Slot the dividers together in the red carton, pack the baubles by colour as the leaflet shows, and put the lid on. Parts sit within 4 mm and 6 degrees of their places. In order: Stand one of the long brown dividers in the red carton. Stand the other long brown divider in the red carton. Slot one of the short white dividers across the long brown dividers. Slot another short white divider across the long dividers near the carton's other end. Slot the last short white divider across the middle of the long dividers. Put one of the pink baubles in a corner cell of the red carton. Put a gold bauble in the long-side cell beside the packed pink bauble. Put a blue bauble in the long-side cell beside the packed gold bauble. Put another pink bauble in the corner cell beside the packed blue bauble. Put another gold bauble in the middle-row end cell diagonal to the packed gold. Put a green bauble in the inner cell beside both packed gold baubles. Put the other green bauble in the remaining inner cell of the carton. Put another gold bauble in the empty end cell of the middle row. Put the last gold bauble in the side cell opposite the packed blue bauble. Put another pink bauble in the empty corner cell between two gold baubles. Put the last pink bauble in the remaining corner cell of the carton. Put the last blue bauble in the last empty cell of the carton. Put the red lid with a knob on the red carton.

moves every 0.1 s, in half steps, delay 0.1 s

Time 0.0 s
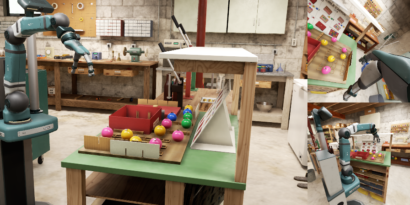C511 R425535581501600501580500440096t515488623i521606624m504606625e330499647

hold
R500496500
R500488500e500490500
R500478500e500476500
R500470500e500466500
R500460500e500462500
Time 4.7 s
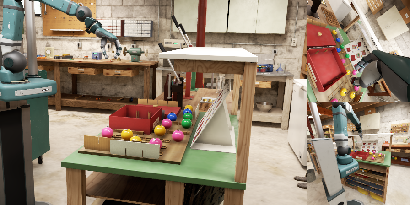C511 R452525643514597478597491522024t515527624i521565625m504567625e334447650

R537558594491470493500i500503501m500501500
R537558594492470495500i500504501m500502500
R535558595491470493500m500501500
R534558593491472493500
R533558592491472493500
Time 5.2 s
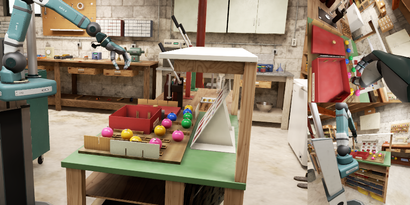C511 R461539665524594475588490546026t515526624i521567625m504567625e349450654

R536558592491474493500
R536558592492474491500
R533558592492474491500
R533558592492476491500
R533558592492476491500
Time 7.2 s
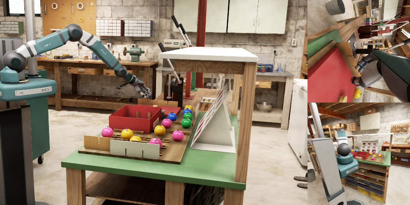C511 R492589739561577481538493592026t515526624i521567625m504567625e391493688

B509500507
B523500517
B538501529
R503502498 B548502538
B554502541
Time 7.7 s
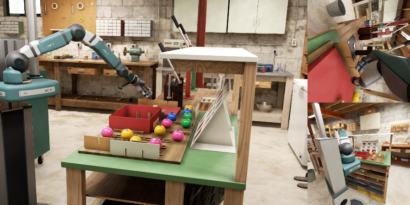C511 R496589744562577485532493595026t515526624i521567625m504567625e401493686

R498500501500500500500 B554502540
B548502536
B537501528
B522500516
R497498499
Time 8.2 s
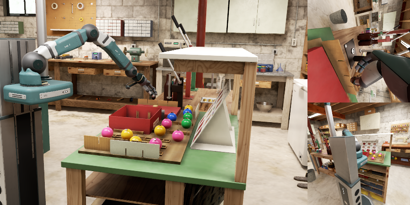C511 R504589753564577493519493598026t515526624i521567625m504567625e416493683

hold
hold
R502500499
hold
hold
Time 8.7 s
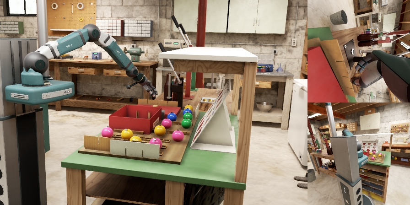C511 R505589754564577493519493598026t515526624i521567625m504567625e416493683

hold
hold
R497510502
R492522502
R494534501
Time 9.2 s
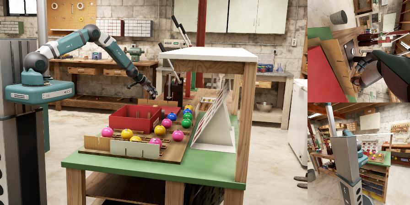C511 R504590754564577493519493598026t515526624i521567625m504567625e416495684

R498540501
R500538500
R500526500500500500500
R497514499
hold
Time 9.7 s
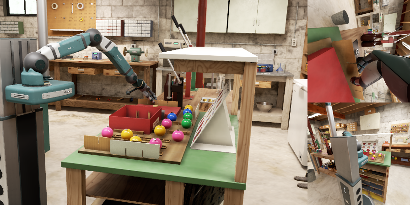C511 R503599754564577493518493598026t515526624i521567625m504567625e418500685

R500500500
hold
Rt500505500i500495500m500495500
hold
Rt500505500i500495500m500495500
Rt500504500i500495500m500495500
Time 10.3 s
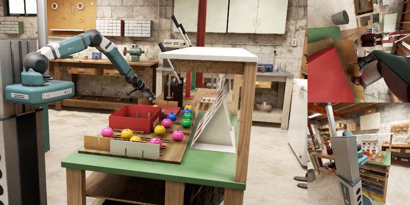C511 R503599754564577493518493598018t515530624i521563625m504563625e418500685

Rt500504500i500495500m500495500
Rt500504500i500495500m500495500
Rt500504500i500494500m500495500
Rt500504500i500494500m500495500
Rt500504500i500494500m500495500
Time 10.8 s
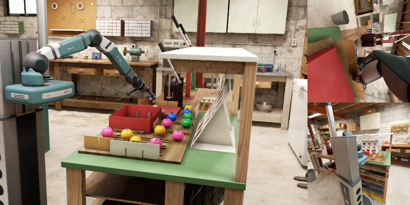C511 R503599754564577493518493598005t515536624i521556626m504556625e418500685

Rt500504500i500495500m500495500
R500496500t500501499i500498499m500499499
R500484500t500507498i499495498m500499499
R499468498t501513495i499492496m500497498
R494444497t501516494i499491496m500496498
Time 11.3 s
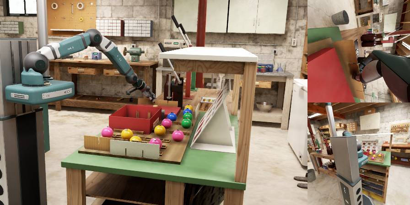C511 R503597754564577493518493598000t515538624i521552625m504553625e417497685

R484426493
R465422484500498500500i499490496m501494497
R445430474
R431448466500496500500
R426470465498496501500t502514495
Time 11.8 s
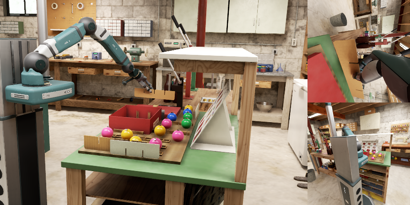C511 R494579750564577495517492598000t515539624i520552625m505553625e407479678

R436486470
R457496479498498501500
R479500489
R494500497500500500500
hold
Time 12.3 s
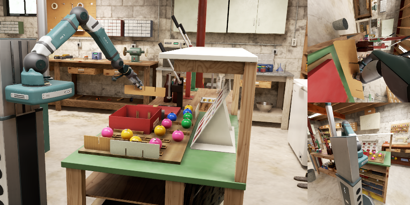C511 R482576744564577496514493599000t515539624i520552625m505552625e402472675

hold
hold
B500500495
R499500498 B500500487
B500500478
R501500497 B500500469
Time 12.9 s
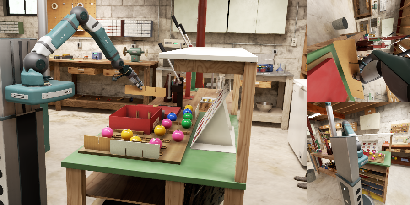C511 R484576741564577495517493598000t515539624i520552625m505552625e403472673

B500500460
R502500499 B500500453
B500500446
R501500497 B500500439
B500500433
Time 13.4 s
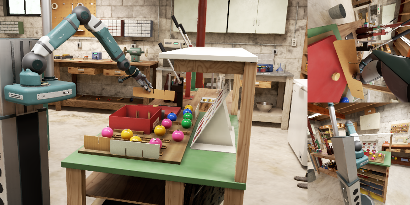C511 R500576715562577483534493594000t515539624i520552625m505552625e409472661

B500500429
B499500425
B499500422
B500500420
B500500419
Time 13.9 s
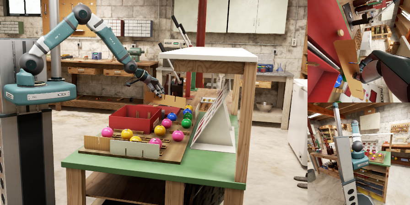C511 R515576668555577467559493581000t515539624i520552625m505552625e412472642

B500500419
R499498498 B500500420
B500500423
R499500498 B499500426
B499500430
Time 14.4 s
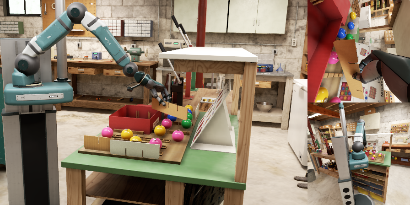C511 R515576616542577452580493559000t515539624i520552625m505552625e409472622

B500500435
B500500442
R500500500 B500500449
B500500456
B500500463
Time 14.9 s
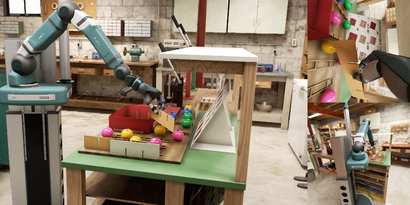C511 R505576578530577443591493540000t515539624i520552625m505552625e404472608

R500500500 B499500472
B500500481
B500500490
R501498502 B498500497
B494500498
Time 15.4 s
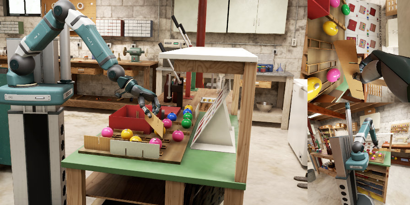C511 R500576566526577441594493532000t515539624i520552625m505552625e402472605

R499498503 B488500495
B481500492
B475500488
B469500485
B463500482
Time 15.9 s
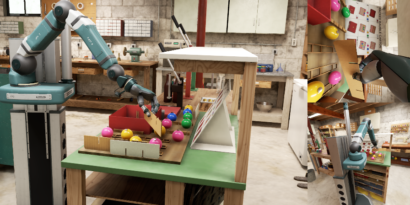C511 R498576572525577441595493530000t515539624i520552625m505552625e401472615

B457501480
R500500500 B452501478
R499500498 B447501478
B443501477
B439501474
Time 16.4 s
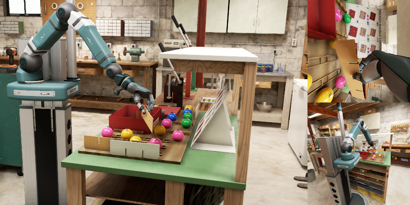C511 R493576586520577439597493523000t515539624i520552625m505552625e399472637

B436502473
B433502471
B431502472
B429502471
B429502470
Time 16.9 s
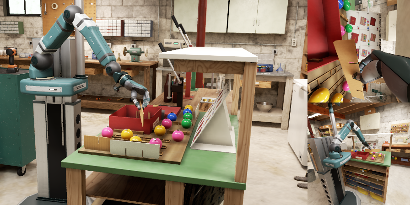C511 R487576609513577437599493511000t515539624i520552625m505552625e399472669

B428502470
B428502470
B428502471
B430502471
B431502472
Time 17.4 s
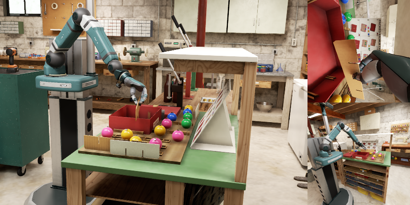C511 R484576630506577436600493501000t515539624i520552625m505552625e404472701

B434502473
B437502475
B441502476
B445501478
B449501480
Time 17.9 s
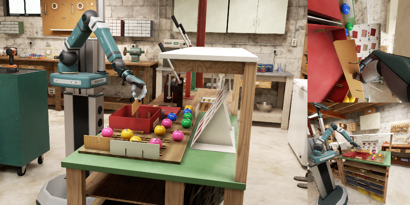C511 R483576651499577436599493491000t515539624i520552625m505552625e410472729

B454501481
R500500500 B459501483
B465501486
B471501489
B477501492
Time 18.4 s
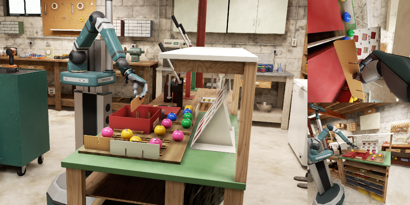C511 R483576665495577436598493484000t515539624i520552625m505552625e416472746

B483500495
B489500497
hold
hold
hold
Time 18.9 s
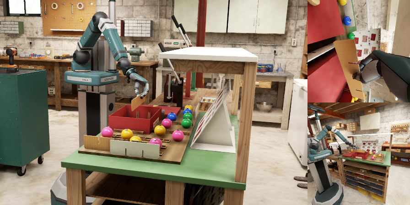C511 R485576669494577436598493483000t515539624i520552625m505552625e418472751

R505498488 B500500500
R514496476
R519496458498500501500
R524498446497500499500
R524504446497502499500
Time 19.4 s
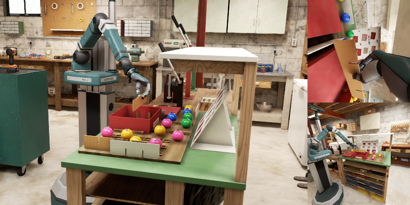C511 R488575662493576435598493482000t515539624i520552625m505552625e420477747

R521512457497500499500
R514518476
R506520490
R501512497
hold
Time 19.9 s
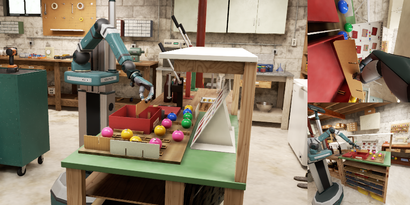C511 R492579654493575434598493482000t515539624i520552625m505552625e422483743

hold
hold
R500498500500500500500
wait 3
R498508501
R497516502
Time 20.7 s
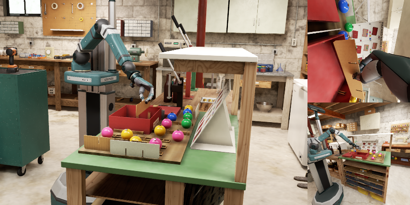C511 R492579654493575434598493482000t515539624i520552625m505552625e422483742

R498518501
R498518501
R500518500
R500516500
R500510500
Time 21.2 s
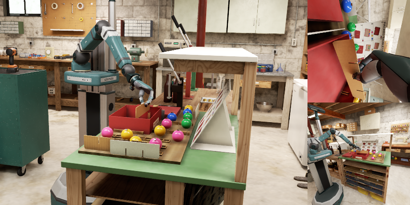C511 R491584654493575434598493482000t516539624i520552625m505552625e424486741

hold
hold
hold
R499488498504500502500
R501474497506502503500i500490496m499496498
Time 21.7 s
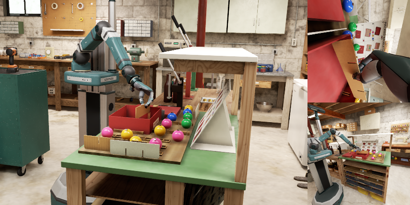C511 R491584654492576435598494482000t516539624i520552625m505552625e423486741

R502468499506502503500
R503470501508500505500
R503482501
hold
hold
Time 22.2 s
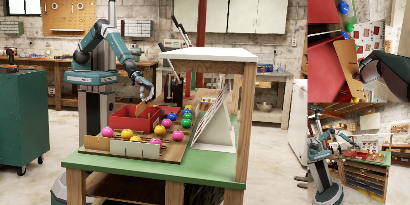C511 R492579654490578439598497481000t516539624i522552625m503552625e422483743

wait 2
R497500499499500498500
R497502499496500498500
R498504501495500496500
R498506501495500496500
R497508499495500496500
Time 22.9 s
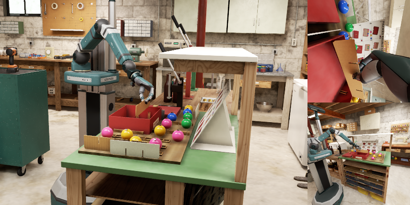C511 R491580654492577436598494481000t516539624i522552625m503552625e422483742

R497512499496500498500
R500516500
R500518500
R500518500
R498516501
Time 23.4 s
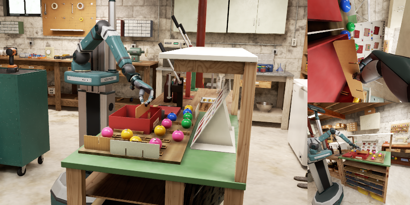C511 R491584654493576435598493481000t516539624i522552625m503552625e423485741

R498510501
hold
hold
hold
R500488500
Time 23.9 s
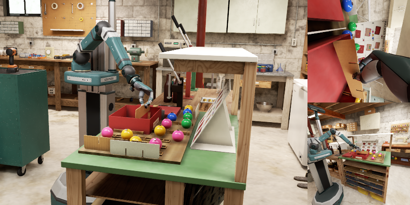C511 R491585654493576435598493481000t516539624i522552625m503552625e424486741

R502474499503500501500
R502468499505502501500
R502470499505502501500
R500482500
hold
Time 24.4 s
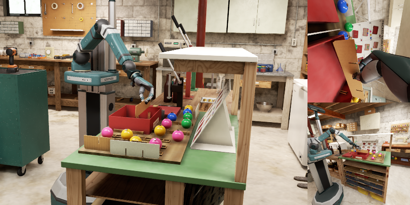C511 R491579654491578438598495480000t516539624i522552625m503552625e422483742

hold
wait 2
R498502501497498499500
R498506501495498499500
R498510501
R498514501497500499500
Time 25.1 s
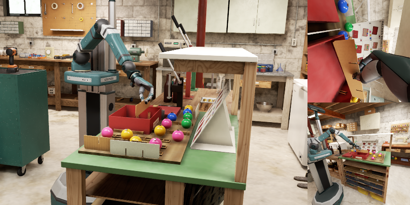C511 R491580654492576436598493481000t516539624i522552625m503552625e422483742

R498518501
R500520500
R500518500
R500516500
hold
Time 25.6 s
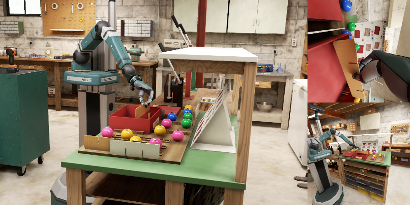C511 R491585654493576435598493481000t516539624i522552625m503552625e424486741

R500504500
hold
hold
R500486500501500502500
R499474498503500501500
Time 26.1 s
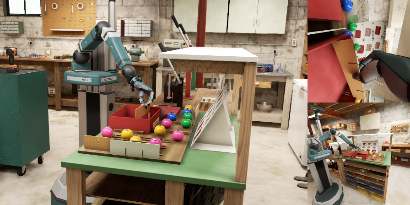C511 R491584654492576435598494481000t516539624i522552625m503552625e423486741

R500470500503500501500
R502470499503500501500
R502482499503500501500
R500494500
hold
